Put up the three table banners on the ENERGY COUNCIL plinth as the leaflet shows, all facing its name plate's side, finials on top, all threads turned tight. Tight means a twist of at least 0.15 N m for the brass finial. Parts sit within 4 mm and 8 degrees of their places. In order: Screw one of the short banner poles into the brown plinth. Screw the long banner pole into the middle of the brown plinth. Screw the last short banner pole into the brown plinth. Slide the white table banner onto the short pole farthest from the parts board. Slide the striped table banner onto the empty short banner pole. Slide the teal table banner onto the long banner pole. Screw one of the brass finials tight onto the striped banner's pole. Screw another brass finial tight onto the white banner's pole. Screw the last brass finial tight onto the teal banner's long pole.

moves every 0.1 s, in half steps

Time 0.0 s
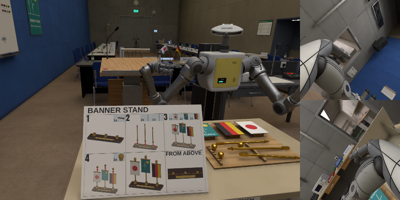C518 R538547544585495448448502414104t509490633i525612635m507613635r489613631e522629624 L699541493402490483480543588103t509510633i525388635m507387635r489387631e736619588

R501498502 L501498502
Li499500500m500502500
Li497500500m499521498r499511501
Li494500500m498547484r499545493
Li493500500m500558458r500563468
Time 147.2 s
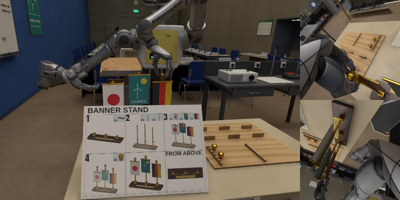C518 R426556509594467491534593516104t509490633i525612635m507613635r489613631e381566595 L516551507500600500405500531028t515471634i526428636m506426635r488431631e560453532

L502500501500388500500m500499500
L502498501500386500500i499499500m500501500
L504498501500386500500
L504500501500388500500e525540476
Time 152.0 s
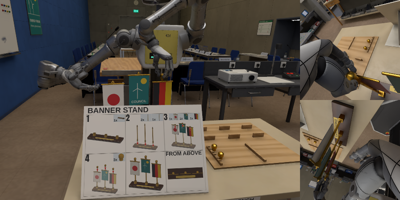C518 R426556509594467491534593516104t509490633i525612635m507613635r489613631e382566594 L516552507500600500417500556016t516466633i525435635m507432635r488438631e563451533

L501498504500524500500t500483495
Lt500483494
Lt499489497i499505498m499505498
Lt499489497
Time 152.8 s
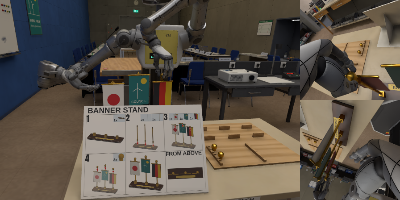C518 R426556509594467491534593516104t509490633i525612635m507613635r489613631e381566595 L516552508500600500425500566019t516468634i525434636m507431636r488438631e565449533

L501500502500492500500t500501500m500499500r500498500
L501498502500468500500i500499499r500498500
L502498501500438500500t499504501i500495500m500495500r500494500e469522492
L502500501498410499500t499505500i500493500r500491500
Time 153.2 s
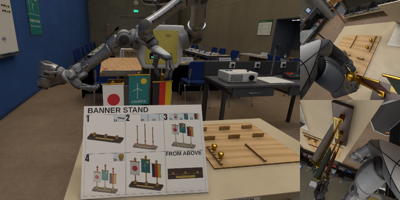C518 R426556509594467491534593516104t509490633i525612635m507613635r489613631e381566595 L516552507500600500408500540025t515471634i525430635m507428636r488433631e562452532

L501500502498394499500r500490500
L502500501500388500500t500502500i500497500
L504500501499386502500e499548475
L504500501499386502500
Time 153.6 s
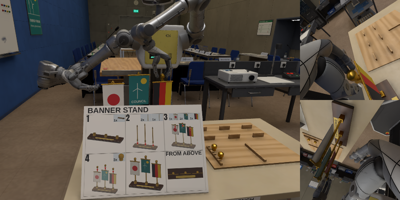C518 R426556509594467491534593516104t509490633i525612635m507613635r489613631e381566595 L516552507500600499408500460032t515474634i525426635m507425636r488425631e559460528

L504498501499388502500
L504498501502388501500e543536479
L504500501502386501500
L504500501499388502500
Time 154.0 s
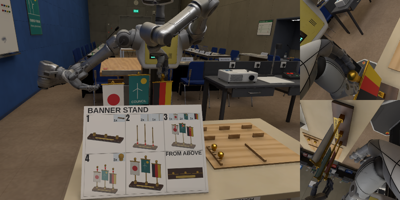C518 R426556509594467491534593516104t509490633i525612635m507613635r489613631e381566595 L516552507501600500467500406032t515474634i525426635m507425636r488425631e568467524

L505498503499388502500e582502495
L505498503499386502500
L505498503499386502500
L505498503499386504500e596478522
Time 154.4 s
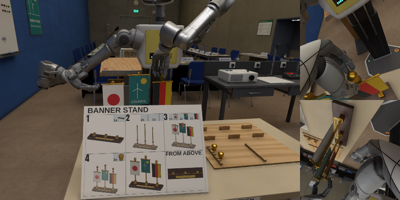C518 R426556509594467491534593516104t509490633i525612635m507613635r489613631e381566595 L517552507502600500547499412032t515474634i525426635m507425636r488425631e586465525

L505498503499386504500
L503496505499386504500
L503496505499386504500
L503498505497386503500
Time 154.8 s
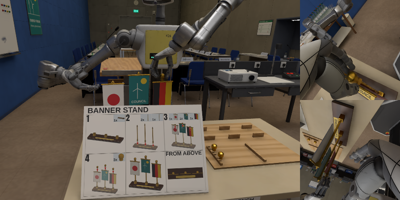C518 R426556509594467491534593516104t509490633i525612635m507613635r489613631e381566595 L517552507501600501597499475032t515474634i525426635m507425636r488425631e602457532

L503498505498386501500
L503496505498388501500
L503496505498400501500
L503498505498420501500
